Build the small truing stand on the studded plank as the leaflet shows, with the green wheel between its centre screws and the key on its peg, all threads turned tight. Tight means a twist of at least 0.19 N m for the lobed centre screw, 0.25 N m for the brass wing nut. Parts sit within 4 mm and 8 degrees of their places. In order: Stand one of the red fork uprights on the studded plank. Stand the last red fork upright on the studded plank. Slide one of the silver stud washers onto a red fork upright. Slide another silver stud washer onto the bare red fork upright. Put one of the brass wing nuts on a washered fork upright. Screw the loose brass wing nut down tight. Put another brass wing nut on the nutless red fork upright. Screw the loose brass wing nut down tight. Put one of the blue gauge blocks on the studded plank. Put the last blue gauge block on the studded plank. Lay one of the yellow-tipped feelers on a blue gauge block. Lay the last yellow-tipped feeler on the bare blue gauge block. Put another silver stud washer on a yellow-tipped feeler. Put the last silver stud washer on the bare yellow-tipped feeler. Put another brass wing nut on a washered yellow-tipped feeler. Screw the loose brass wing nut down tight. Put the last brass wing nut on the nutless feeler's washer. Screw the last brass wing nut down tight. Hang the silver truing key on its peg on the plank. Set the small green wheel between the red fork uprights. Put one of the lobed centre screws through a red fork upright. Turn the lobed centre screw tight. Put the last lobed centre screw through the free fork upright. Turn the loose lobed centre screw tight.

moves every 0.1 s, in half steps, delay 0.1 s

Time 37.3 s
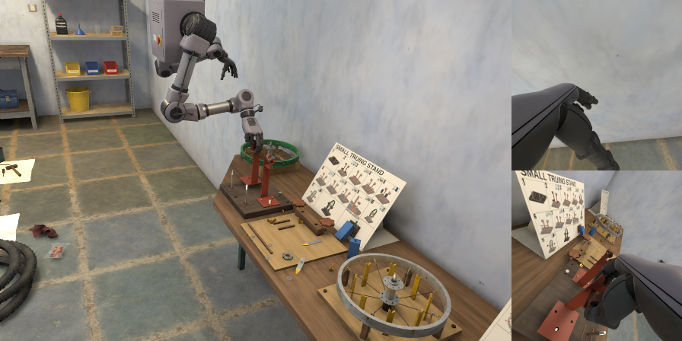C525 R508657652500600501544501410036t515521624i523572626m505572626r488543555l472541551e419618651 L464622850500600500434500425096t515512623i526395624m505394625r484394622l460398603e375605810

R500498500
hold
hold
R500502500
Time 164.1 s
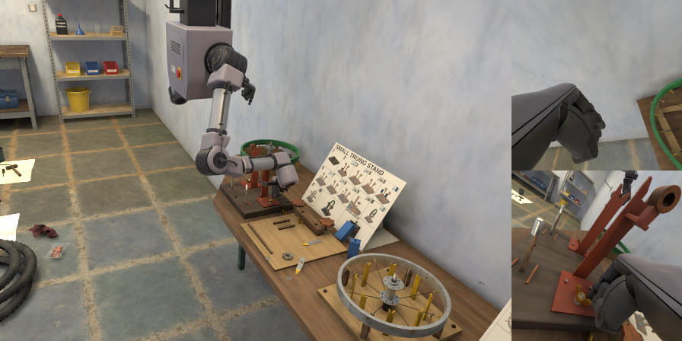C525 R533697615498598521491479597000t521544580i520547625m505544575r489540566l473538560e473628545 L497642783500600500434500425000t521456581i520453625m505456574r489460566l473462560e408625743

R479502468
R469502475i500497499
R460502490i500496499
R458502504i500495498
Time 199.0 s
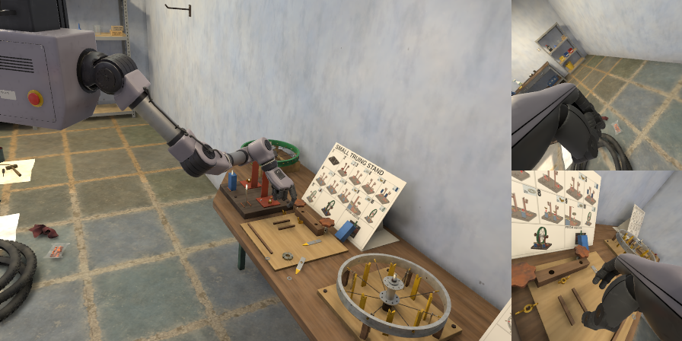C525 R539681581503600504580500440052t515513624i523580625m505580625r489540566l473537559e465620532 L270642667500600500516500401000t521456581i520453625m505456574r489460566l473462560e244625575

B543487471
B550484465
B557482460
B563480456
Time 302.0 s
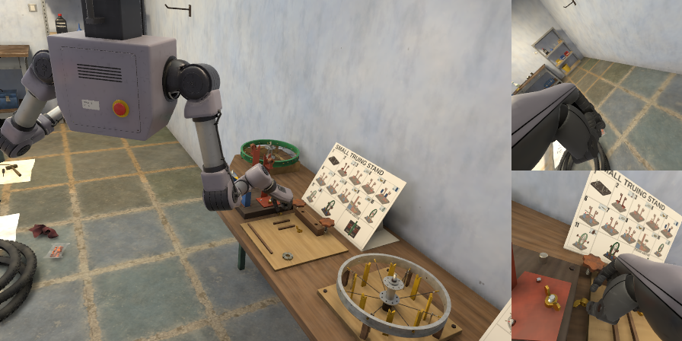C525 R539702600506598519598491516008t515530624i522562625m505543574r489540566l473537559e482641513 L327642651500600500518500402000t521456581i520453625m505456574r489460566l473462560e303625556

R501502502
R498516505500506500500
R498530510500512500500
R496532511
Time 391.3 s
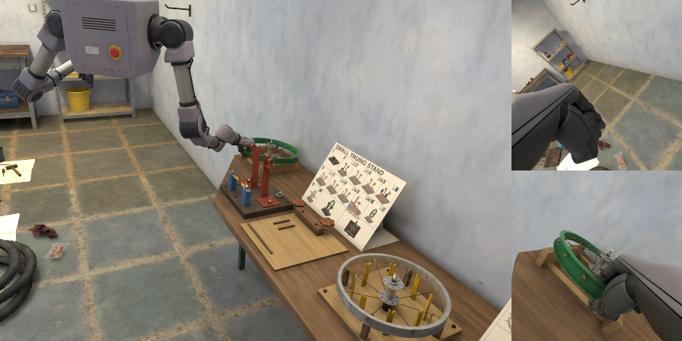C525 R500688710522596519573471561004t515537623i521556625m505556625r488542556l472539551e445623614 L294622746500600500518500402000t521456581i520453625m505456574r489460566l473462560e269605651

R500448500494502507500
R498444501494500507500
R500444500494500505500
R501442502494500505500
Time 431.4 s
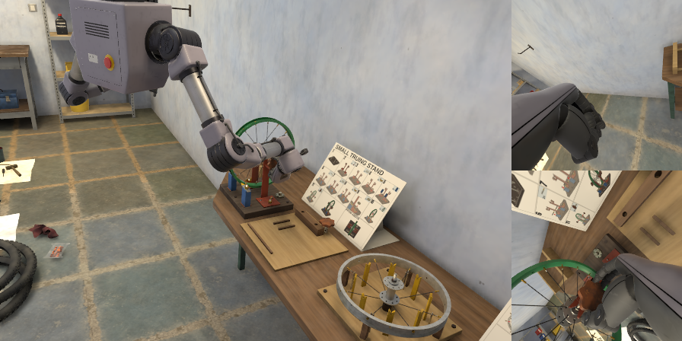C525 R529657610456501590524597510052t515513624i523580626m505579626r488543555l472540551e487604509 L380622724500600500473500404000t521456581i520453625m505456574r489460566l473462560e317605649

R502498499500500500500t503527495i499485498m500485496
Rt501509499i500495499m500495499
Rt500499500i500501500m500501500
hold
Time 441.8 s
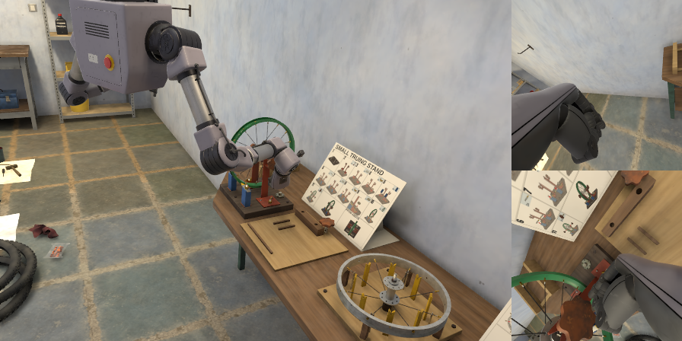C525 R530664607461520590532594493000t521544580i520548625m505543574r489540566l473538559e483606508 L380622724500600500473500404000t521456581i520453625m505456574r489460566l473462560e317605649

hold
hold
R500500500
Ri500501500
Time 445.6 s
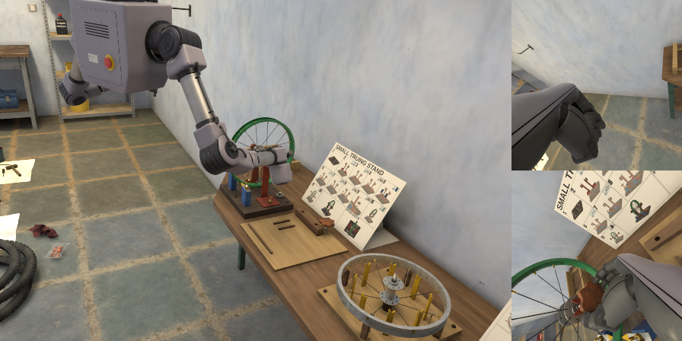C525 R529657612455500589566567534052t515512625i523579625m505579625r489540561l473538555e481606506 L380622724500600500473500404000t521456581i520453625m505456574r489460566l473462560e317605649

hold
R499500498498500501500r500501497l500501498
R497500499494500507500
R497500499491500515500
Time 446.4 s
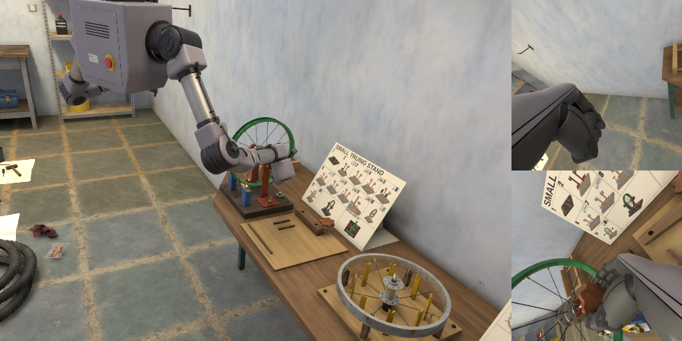C525 R529656612455500590557577528052t511512624i523578625m505579626r488542556l472539551e482606507 L380622724500600500473500404000t521456581i520453625m505456574r489460566l473462560e317605649

R495504498488500523500
R497502497489500520500
R497502497493498514500t508535492l500501500
hold
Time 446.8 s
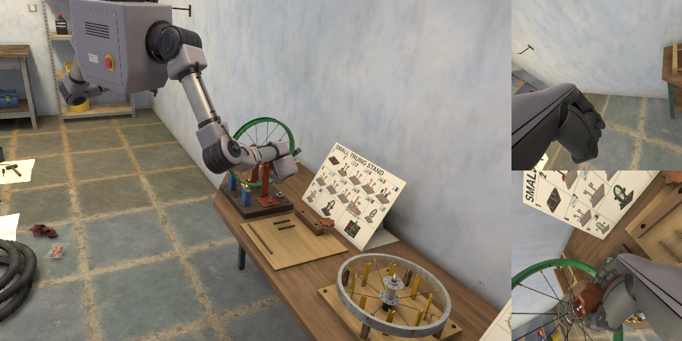C525 R529657612455500589547585523052t511512624i523578625m505579625r488543556l472540551e483605508 L380622724500600500473500404000t521456581i520453625m505456574r489460566l473462560e317605649

R495502498498500505500t510535492
hold
hold
R495502498506498489500t508527495i499486498m500485496
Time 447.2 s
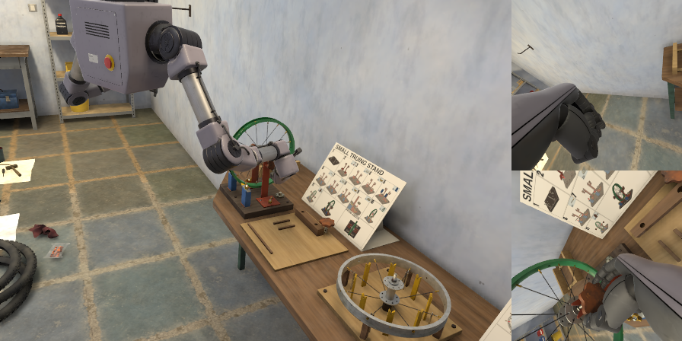C525 R529656612456500590546586523051t511512624i523578625m505579625r488543556l472540551e483605508 L380622724500600500473500404000t521456581i520453625m505456574r489460566l473462560e317605649

R495502498512500477500t503509499i500495499m500495499
R497502497510500482500t498500500i500501500m500501500
R499502494504500494500t496500500
R513500470t496500500m500501500
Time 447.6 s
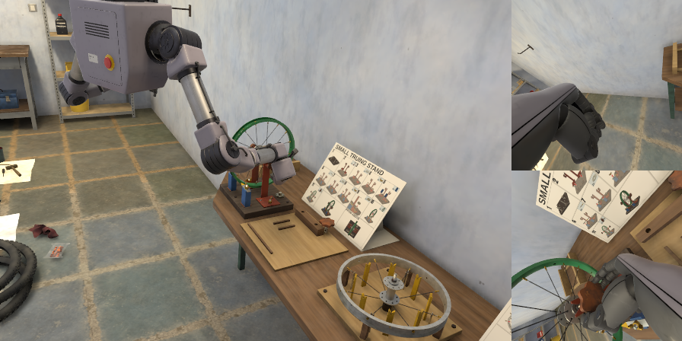C525 R529657612455500589556578528055t514510624i523580625m505580626r488543556l472540551e482606507 L380622724500600500473500404000t521456581i520453625m505456574r489460566l473462560e317605649

R526500446t498500500i500499500m500501500
R525498453t500497500i500502500m500503500
Rt501495500i501506500m500506500r500498504l500498503
Rt503496500i501506500r500499505l500499504
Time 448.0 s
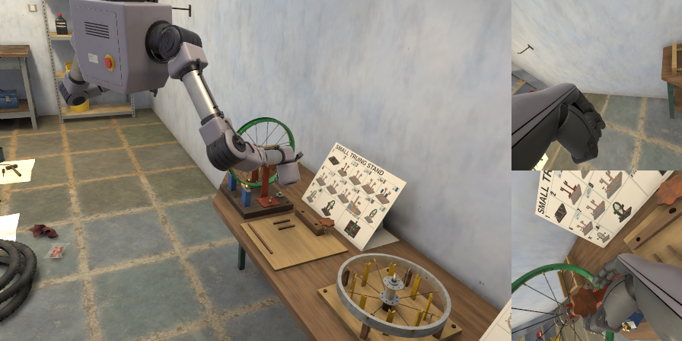C525 R532657604455500589556578528060t512508624i524582625m505584626r488543556l472540552e487600502 L380622724500600500473500404000t521456581i520453625m505456574r489460566l473462560e317605649

Rt503499500r500499505l500499504
Rr500499506l500499505
Lt500499507i501491502m500500504
Rr500499504l500499503 Lt498508529i502472505m500496522
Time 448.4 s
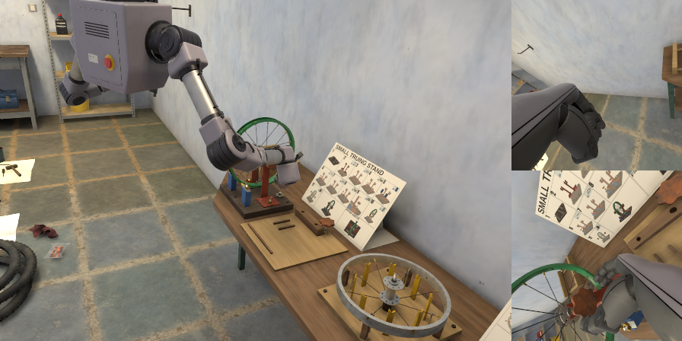C525 R532657604455500589556578528065t514507624i524586625m505587626r489541563l473538557e487600502 L380622724500600500473500404000t521456581i520453625m505456574r489460566l473462560e317605649

Rr500499502 Lt496532543i504459504m500473544
Lt495551534i504455498m500449544
Rl500500501 Lt497546515i503471496m500448527
Lt498529500i502480496m500463508
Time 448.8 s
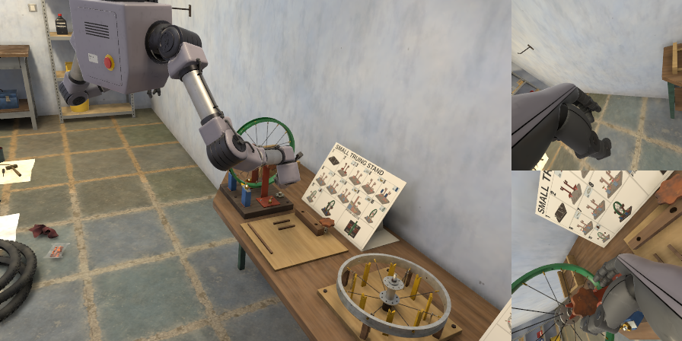C525 R532657604455500589556578528064t514507624i524586625m505587626r489540566l473538559e487600502 L380622724500600500473500404077t516500625i525405627m505412625r489460566l473462560e317605649

Lm500482500
hold
hold
hold
hold
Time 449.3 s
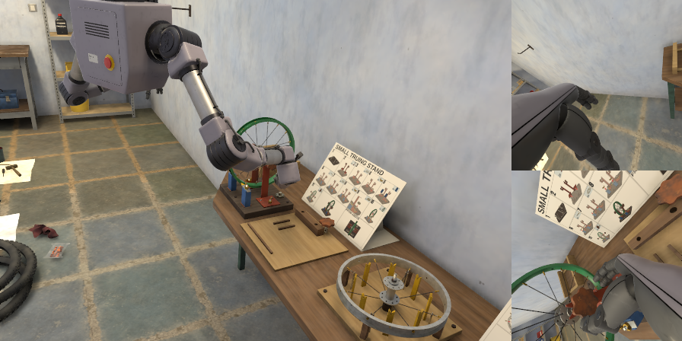C525 R532657604455500589556578528064t514507624i524586625m505587626r489540566l473538560e487600502 L380622724500600500473500404096t515512623i526394624m505394625r489460566l473462560e317605649

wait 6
R507484497488490483500 L500476500t500493501i499507501m500504500
R515466493476480467500 L500452500t500490501i499511501m500507500
R520454495471476461500 L501428502t500488501i499513501m500510500
R518454496469476461500 L500418500t500494500i499506500m500511500
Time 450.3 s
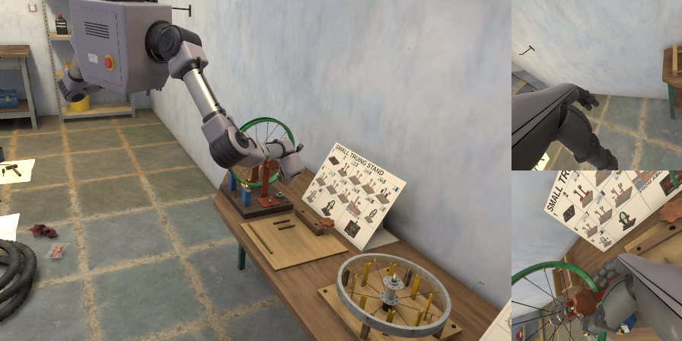C525 R535652603447521583566571525064t514507624i524586625m505587626r489540566l473538560e490595499 L380614724500600500473501404084t515502624i525405625m505401625r489460566l473462560e313599655

R516456497471478461500 L500424500t500495500i500505500m500506500
R516456497470476459500 L500438500t500497500i500502500m500505500
R515456495470476459500 L500464500t500494500i500504500l500500499
R514458496471476461500 Lt500499500i500501500
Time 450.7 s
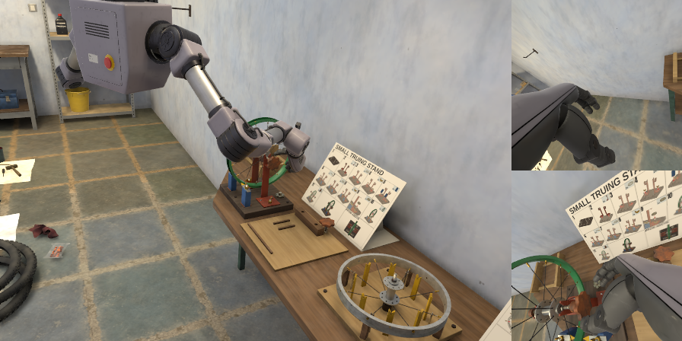C525 R538644601445552566580555523064t514507624i524586625m505587626r489540566l473538560e495589498 L380601724500600500473501404072t515497624i524410625m505409625r489460566l473462560e309589663

R515456495472476458500
R514458498473476460500 Li500499500
R513458499470476459500 L500500500
R512458497470476459500
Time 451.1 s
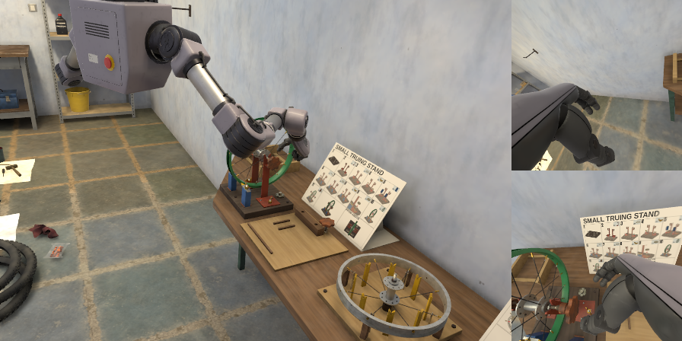C525 R541636600455578543589535528064t514507624i524586625m505587626r489540566l473538560e498588499 L380601724500600500473500404072t515496624i524410625m505409625r489460566l473462559e308589663

R512458497472474458500
R510460498473474460500
R510460498471476461500
R510462498471476461500
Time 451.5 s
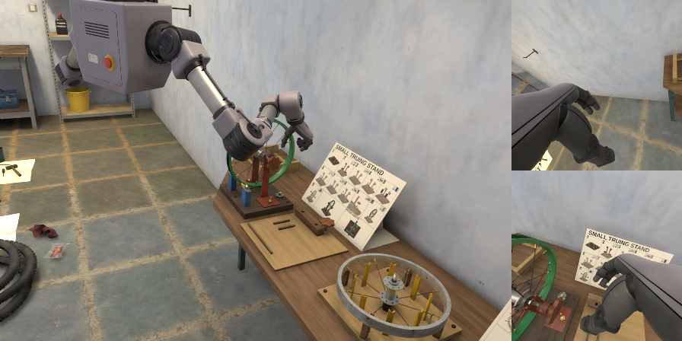C525 R544629598473594522591517537064t514507624i524586625m505587626r489540566l473538560e498592503 L380601724500600500473500404072t515497624i524410625m505409625r489460566l473462559e309589663

R509464496472476458500
R507468497474476462500
R504478498482486475500
R502492499491494491500
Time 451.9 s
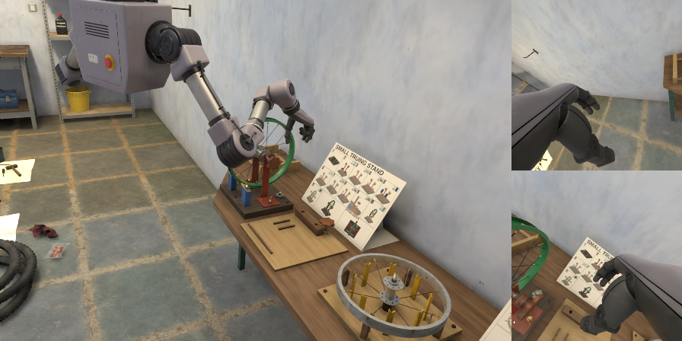C525 R547622597499600501586500550064t514507624i524586625m505587626r489540566l473538560e492604515 L380601724500600500473500404072t515497624i524410625m505409625r489460566l473462559e309589663

hold
hold
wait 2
R501500502
R502500504
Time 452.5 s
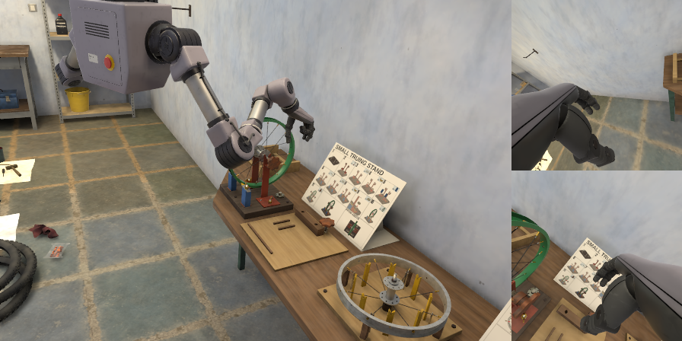C525 R547622596500600500586501551064t514507624i524586625m505587626r489540566l473538560e491605516 L380601724500600500473500404072t515497624i524410625m505409625r489460566l473462559e309589663

hold
hold
hold
B500498498
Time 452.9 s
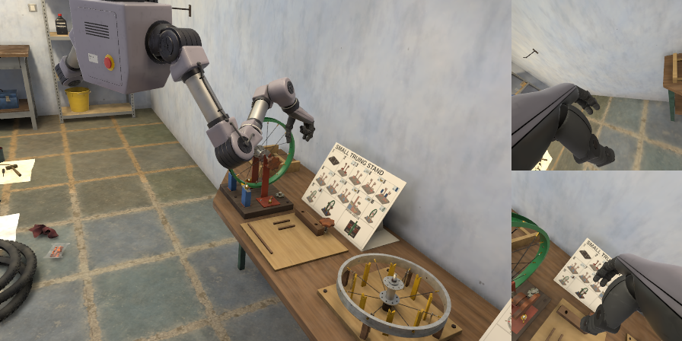C525 R547622597500600500586501551064t514507624i524586625m505587626r489540566l473538560e491605517 L380601724500600500473500404072t515497624i524410625m505409625r489460566l473462559e309589663

B501493491
B502486480
B502478468
B503470458
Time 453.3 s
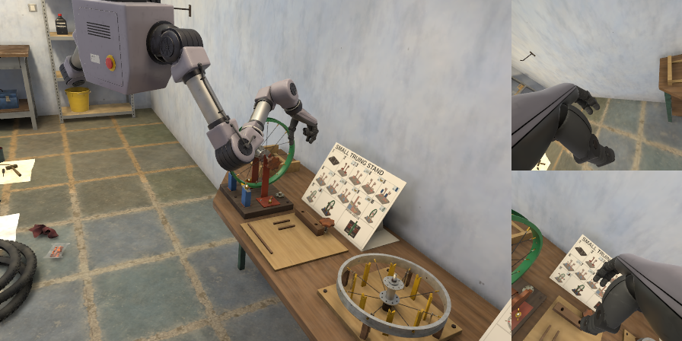C525 R552622587500600500589501547064t514507624i524586625m505587626r489540566l473538560e492605510 L392601722500600500468500405072t515497624i524410625m505409625r489460566l473462559e317589665

B503463448
B504457439
B504452432
B504448427
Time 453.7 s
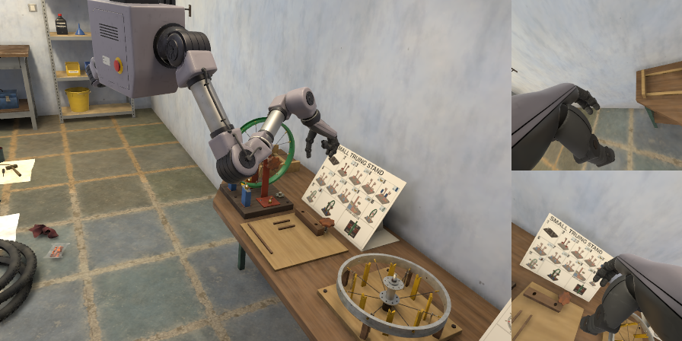C525 R566622551499600500595501531064t514507624i524586625m505587626r489540566l473538560e495605485 L431601711500600500453500412072t515497624i524410625m505409625r489460566l473462559e348589667

B504445422
B504442417
B504440415
B503440415
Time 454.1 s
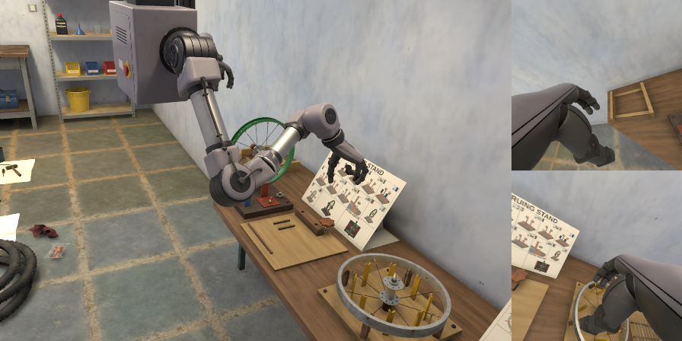C525 R576622500500600500600500509064t514507624i524586625m505587626r489540566l473538560e491605452 L480601687500600500434500424072t515497624i524410625m505409625r489460566l473462559e389589662

B503440415
R499500498 B504444419
B504445422
R500500500499500498500 B504450429
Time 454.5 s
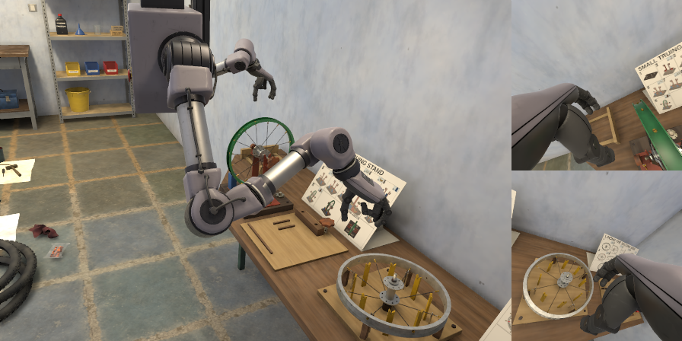C525 R573622446500600500599500486064t514507624i524586625m505587626r489540566l473538560e479605419 L523601650500600500419500442072t515497624i524410625m505409625r489460566l473462559e429589647

B503454435
B503460443
B503467453
B503475463
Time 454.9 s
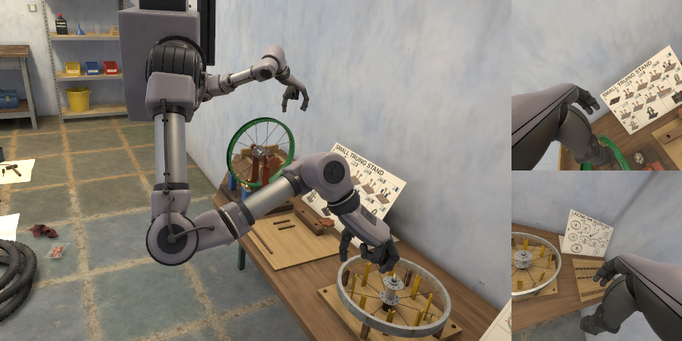C525 R563622409500600500595500469064t514507624i524586625m505587626r489540566l473538560e466605398 L548601618500600500410500456072t515497624i524410625m505409625r489460566l473462559e455589631

B502482473
B502490485
hold
hold
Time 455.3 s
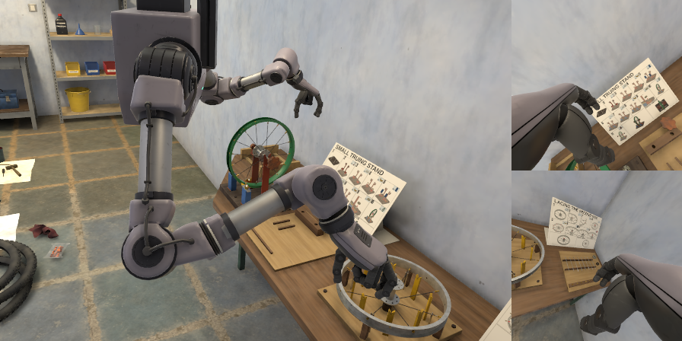C525 R559622397500600500593500464064t514507624i524586625m505587626r489540566l473538560e461605392 L555601607500600500408500461072t515497624i524410625m505409625r489460566l473462559e463589626

hold
hold
hold
hold
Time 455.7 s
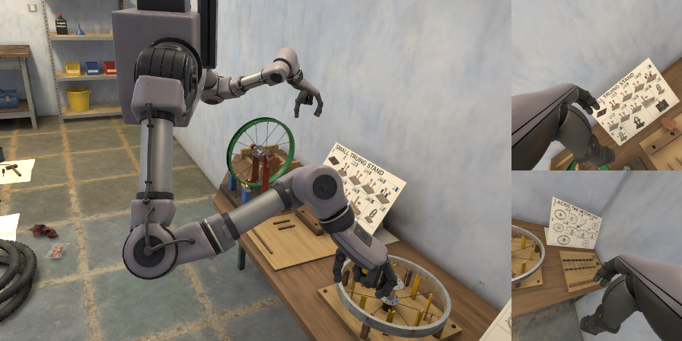C525 R559622398500600500593500464064t514507624i524586625m505587626r489540566l473538560e462606392 L555601608500600500408500461072t515497624i524410625m505409625r489460566l473462559e463589626

L508526490500508500500
L518556476500518500500
L525584464500526500500
L529596463500530500500
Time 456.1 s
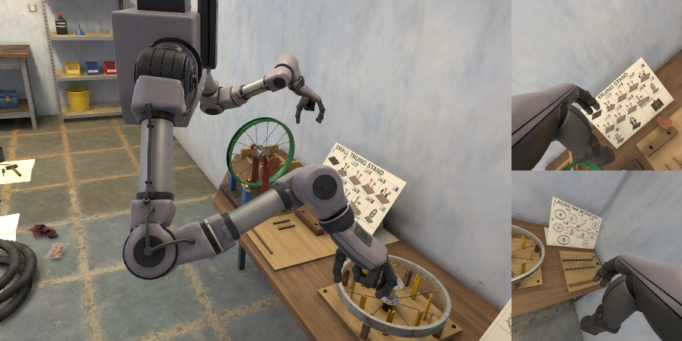C525 R559622398500600500593500464064t514507624i524586625m505587626r489540566l473538560e462606392 L558610604500600500404500471072t515497624i524410625m505409625r489460566l473462559e464602614

L532604459500534500500
L531602457502534499500
L531602457502534499500
L532602459499532498500
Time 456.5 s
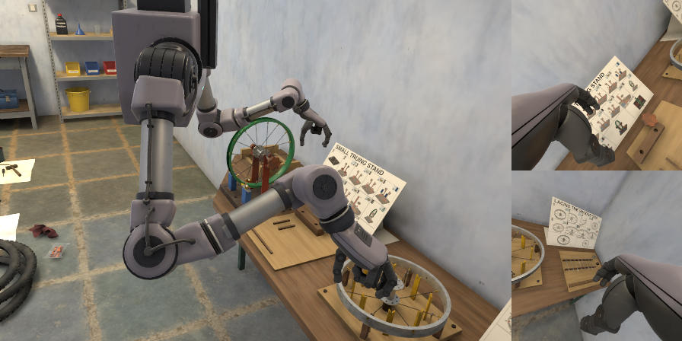C525 R559622398500600500593500464064t514507624i524586625m505587626r489540566l473538560e462606392 L564629597500600500400500492072t515497624i524410625m505409625r489460566l473462559e465612599

L533602461499532498500
L532602459500532500500
L531604457500534500500
L532600459499532498500
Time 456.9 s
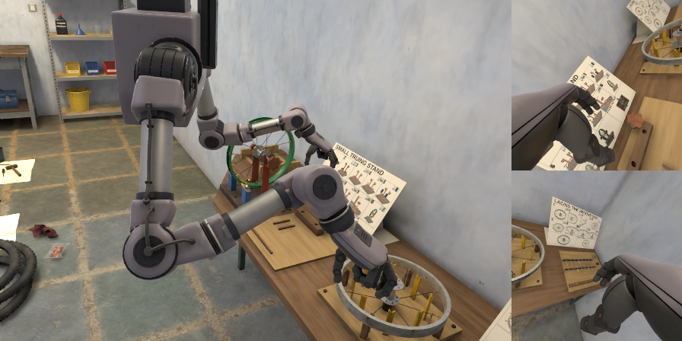C525 R559622398500600500593500464064t514507624i524586625m505587626r489540566l473538560e462606392 L571652587499600500402499518072t515497624i524410625m505409625r489460566l473462559e469619582

L533604461501532497500
L532602459502532499500
L532600459500532500500
L531600462500532500500
